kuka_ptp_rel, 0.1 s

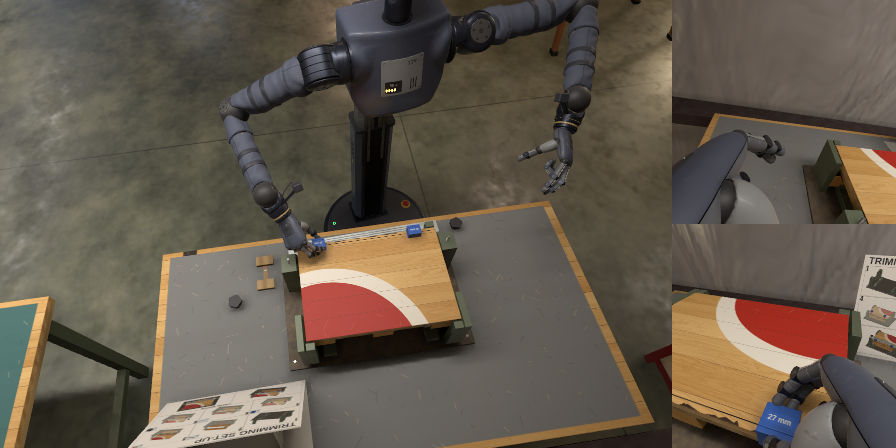R joints -36 52 18 114 80 -38 13, 392 -344 199, 8 58 -81, 99 -13 0, 27, tips 15 25 124, 24 67 125, 6 67 125, -11 43 56, -22 41 51. L joints 41 94 -56 124 102 -20 41, 460 272 388, 7 -74 -67, -99 -11 1, 96, tips 15 13 123, 24 -106 124, 6 -106 125, -10 -40 66, -21 -39 60. Torso joints 852. Base. Camera 1003 -405 1339, -50 10 -86, 27 96 -5

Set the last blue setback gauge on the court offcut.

R: PTP_REL {A1 0.09, A2 0.03, A3 -0.07, A4 -0.09, A5 0.05, A6 -0.01, A7 -0.03}
R: GRIP(12.0)
R: SET_thumb({thumb_x -1.1, thumb_y -11.0, thumb_z 6.8})
R: SET_index({index_x 1.6, index_y 4.7, index_z 2.7})
R: SET_middle({middle_x 0.6, middle_y 5.7, middle_z 3.4})
L: PTP_REL {A1 -0.23, A2 -1.78, A3 1.30, A4 1.01, A5 -8.00, A6 -1.76, A7 7.19}
L: GRIP(92.1)
L: SET_thumb({thumb_x 0.1, thumb_y -11.3, thumb_z 1.7})
L: SET_index({index_x -0.1, index_y 11.1, index_z 1.0})
L: SET_middle({middle_x 0.0, middle_y 5.4, middle_z -0.1})
